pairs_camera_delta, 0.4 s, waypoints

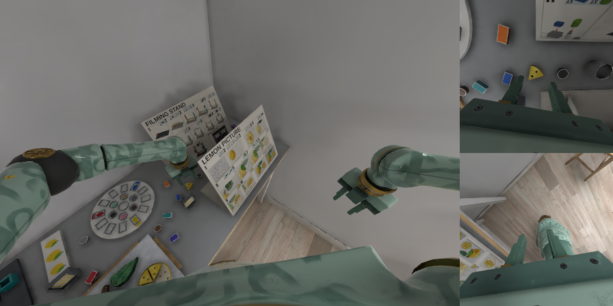R 364 161 486, 1 64 76, 47 67 -57, 42. L -191 117 687, 0 64 77, 80 -46 39, 51. Base. Head -8 50. Camera 668, 0 -64 -77

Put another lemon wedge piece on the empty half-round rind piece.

L: position x=+0 y=+31 z=+38 rotation rx=+0.0 ry=-0.5 rz=-0.6 | base forward=+0 left=+0 turn_left=+0.0
